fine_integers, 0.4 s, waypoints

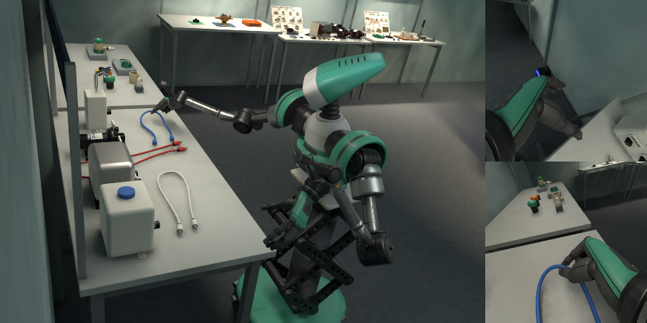R 484 -832 52, 63 -31 -71, -44 -90 0, 0, tips 16 37 125, 16 53 126, 6 45 63, -10 43 56, -22 41 51. L 480 372 227, 67 -42 -61, -33 -91 26, 96, tips 15 12 123, 21 -106 124, 4 -106 125, -13 -107 122, -28 -104 102. Base. Camera 1014 1166 918, -42 -77 -47, -90 41 13
48388,-83206,5237,26837,-6328,11079,0,1552,3694,12522,1622,5348,12616,641,4488,6298,-1008,4299,5592,-2182,4149,5098,47986,37247,22697,25040,-2755,11226,9600,1505,1197,12309,2111,-10567,12423,399,-10620,12530,-1256,-10690,12154,-2813,-10438,10221,0,0,0

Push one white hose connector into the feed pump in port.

47366,-86150,1674,26806,-6511,10837,40,1742,5880,11764,2040,3226,11739,642,4496,6298,-1001,4258,5589,-2142,4140,5117,47992,37268,22687,25042,-2753,11224,9600,1503,1195,12310,2112,-10563,12425,399,-10616,12531,-1257,-10692,12153,-2813,-10436,10223,0,3,-5
